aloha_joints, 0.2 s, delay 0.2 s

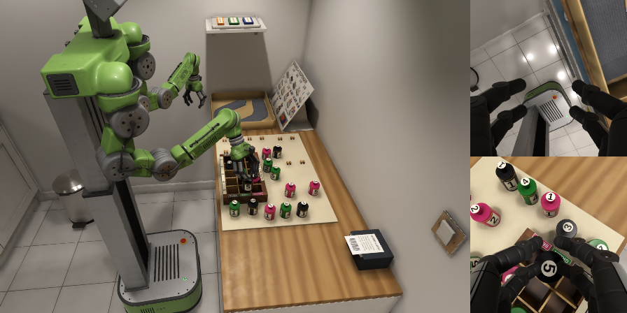R joints -24 -25 73 66 100 134 -69, 491 -147 151, 28 -42 -86, -84 -55 -1, 12, tips 18 -14 146, 18 14 147, -18 16 147, -18 -16 147. L joints 55 -23 86 47 124 142 -142, 309 525 137, 0 -1 -100, 85 -52 0, 54, tips 18 35 147, 18 -35 146, -18 -35 146, -18 35 147. Torso joints 793. Base. Camera 277 -1020 992, 13 76 -63, 99 -17 0
[0.962, -0.406, 1.506, 0.816, 2.172, 2.482, -2.481, 0.43, 0.018, 0.035, 0.147, 0.018, -0.035, 0.146, -0.018, -0.035, 0.146, -0.018, 0.035, 0.147, -0.425, -0.436, 1.266, 1.154, 1.740, 2.332, -1.199, 0.10, 0.018, -0.014, 0.146, 0.018, 0.014, 0.147, -0.018, 0.016, 0.147, -0.018, -0.016, 0.147, 0.793, 0.000, 0.000, 0.000]

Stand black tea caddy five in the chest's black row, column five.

[0.960, -0.404, 1.503, 0.815, 2.173, 2.481, -2.479, 0.43, 0.018, 0.034, 0.147, 0.018, -0.035, 0.146, -0.018, -0.035, 0.146, -0.018, 0.035, 0.146, -0.545, -0.603, 1.354, 1.196, 1.577, 2.523, -1.118, 0.09, 0.018, -0.014, 0.147, 0.018, 0.014, 0.146, -0.018, 0.007, 0.144, -0.018, -0.006, 0.143, 0.793, 0.000, 0.000, 0.001]
